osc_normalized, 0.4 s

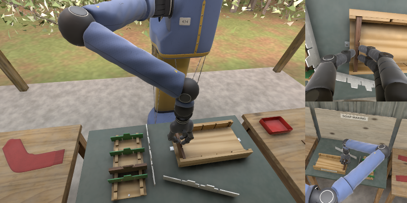R 717 -182 914, 0 9 -100, 0 100 9, 7, tips 0 -13 176, 15 16 178, -15 16 178. Base. Camera 1087 -394 1605, -69 11 -71, 14 99 2

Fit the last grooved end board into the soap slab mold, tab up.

[0.031, -0.094, 0.228, -0.009, 0.014, -0.175, 0.64, 0.000, -0.075, 0.001, 0.000, 0.050, 0.001, 0.000, 0.050, 0.001, 0.000, 0.000, 0.000]
